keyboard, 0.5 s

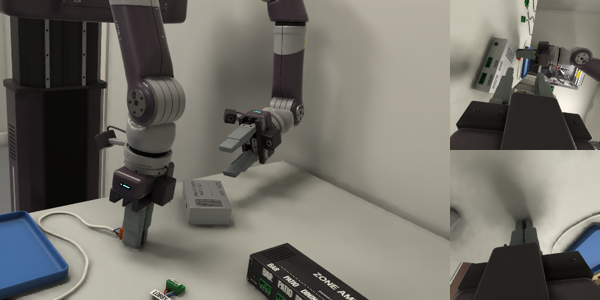R -98 383 638, -9 99 4, -41 0 -91, 6. L 44 301 805, -53 26 -81, -24 -96 -16, 42. Camera 1196, 4 33 94, 99 -11 0

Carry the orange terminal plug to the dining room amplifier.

R> d7 r21 w5 e2 l1 x6
